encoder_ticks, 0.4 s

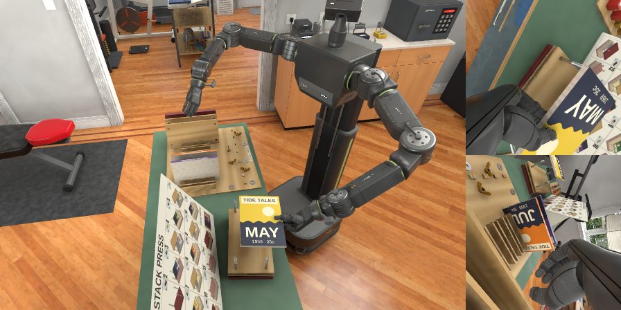R joints 103 64 -112 99 91 -33 -39, 598 -288 202, 45 -21 -87, 44 90 1, 14, tips 13 26 104, 18 53 105, 3 53 106, -10 53 102, -23 56 92. L joints 72 67 -95 80 -31 20 -83, 637 346 153, 74 -66 10, -19 -6 98, 3, tips 14 -30 105, 19 -46 107, 4 -45 105, -10 -43 102, -23 -41 92. Torso joints 789. Base. Camera 1044 705 922, -41 -61 -68, -82 57 -2
3221,2779,776,3172,3078,1677,1608,14,13,26,104,18,53,105,3,53,106,-10,53,102,-23,56,92,2870,2810,966,2954,1698,2281,1098,3,14,-30,105,19,-46,107,4,-45,105,-10,-43,102,-23,-41,92,789,0,0,2048

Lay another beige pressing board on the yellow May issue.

3189,2773,768,3166,3046,1709,1621,14,13,26,105,18,52,106,3,52,105,-10,53,102,-23,56,92,2869,2811,966,2956,1699,2279,1097,0,13,-60,90,16,-25,97,4,-39,102,-10,-41,100,-21,-39,91,789,0,0,2048
